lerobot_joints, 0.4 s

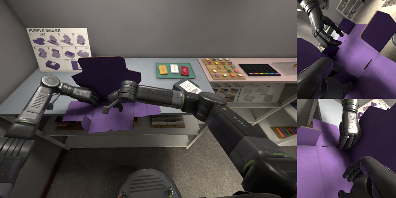R joints 69 8 -79 93 42 -67 38, 465 129 838, 2 1 -100, 71 71 3, 29, tips 15 26 124, 21 70 125, 4 70 125, -12 71 122, -27 73 109. L joints 49 38 -28 61 95 -88 -102, 541 285 800, 23 -21 -95, 19 97 -17, 0, tips 19 -46 122, 23 -58 126, 3 -54 126, -12 -52 121, -27 -51 109. Torso joints 257. Base. Head -5 47. Camera 105 -7 1341, 63 -6 -77, -8 -100 1
{"right_j1.pos": 69.0, "right_j2.pos": 8.5, "right_j3.pos": -78.9, "right_j4.pos": 92.8, "right_j5.pos": 42.1, "right_j6.pos": -66.6, "right_j7.pos": 38.3, "right_grip.pos": 30, "right_thumb_x.pos": 14.9, "right_thumb_y.pos": 25.8, "right_thumb_z.pos": 123.8, "right_index_x.pos": 20.7, "right_index_y.pos": 70.0, "right_index_z.pos": 125.4, "right_middle_x.pos": 3.9, "right_middle_y.pos": 69.6, "right_middle_z.pos": 125.2, "right_ring_x.pos": -12.3, "right_ring_y.pos": 71.2, "right_ring_z.pos": 121.6, "right_little_x.pos": -27.1, "right_little_y.pos": 73.4, "right_little_z.pos": 109.1, "left_j1.pos": 48.6, "left_j2.pos": 38.3, "left_j3.pos": -28.4, "left_j4.pos": 61.1, "left_j5.pos": 95.0, "left_j6.pos": -88.2, "left_j7.pos": -102.2, "left_grip.pos": 0, "left_thumb_x.pos": 19.2, "left_thumb_y.pos": -46.2, "left_thumb_z.pos": 121.8, "left_index_x.pos": 22.6, "left_index_y.pos": -58.3, "left_index_z.pos": 126.2, "left_middle_x.pos": 3.4, "left_middle_y.pos": -54.4, "left_middle_z.pos": 125.6, "left_ring_x.pos": -12.1, "left_ring_y.pos": -52.3, "left_ring_z.pos": 121.0, "left_little_x.pos": -27.0, "left_little_y.pos": -51.0, "left_little_z.pos": 109.3, "t1.pos": 256.6, "forward.pos": 0.0, "left.pos": 0.0, "turn_left.pos": 0.0, "pan.pos": -4.7, "tilt.pos": 46.6}

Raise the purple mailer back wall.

{"right_j1.pos": 51.6, "right_j2.pos": 10.6, "right_j3.pos": -86.4, "right_j4.pos": 114.5, "right_j5.pos": -6.1, "right_j6.pos": -78.5, "right_j7.pos": 70.0, "right_grip.pos": 32, "right_thumb_x.pos": 15.2, "right_thumb_y.pos": 23.9, "right_thumb_z.pos": 124.4, "right_index_x.pos": 20.8, "right_index_y.pos": 69.8, "right_index_z.pos": 125.6, "right_middle_x.pos": 3.9, "right_middle_y.pos": 70.0, "right_middle_z.pos": 125.4, "right_ring_x.pos": -12.3, "right_ring_y.pos": 70.7, "right_ring_z.pos": 121.6, "right_little_x.pos": -27.1, "right_little_y.pos": 72.5, "right_little_z.pos": 109.1, "left_j1.pos": 48.1, "left_j2.pos": 38.0, "left_j3.pos": -29.0, "left_j4.pos": 59.9, "left_j5.pos": 94.2, "left_j6.pos": -87.9, "left_j7.pos": -102.9, "left_grip.pos": 0, "left_thumb_x.pos": 18.4, "left_thumb_y.pos": -64.0, "left_thumb_z.pos": 113.0, "left_index_x.pos": 20.4, "left_index_y.pos": -41.1, "left_index_z.pos": 119.2, "left_middle_x.pos": 4.3, "left_middle_y.pos": -46.2, "left_middle_z.pos": 122.0, "left_ring_x.pos": -12.5, "left_ring_y.pos": -50.7, "left_ring_z.pos": 120.6, "left_little_x.pos": -26.9, "left_little_y.pos": -49.4, "left_little_z.pos": 108.5, "t1.pos": 256.0, "forward.pos": -0.1, "left.pos": 0.2, "turn_left.pos": 0.0, "pan.pos": -4.7, "tilt.pos": 46.6}
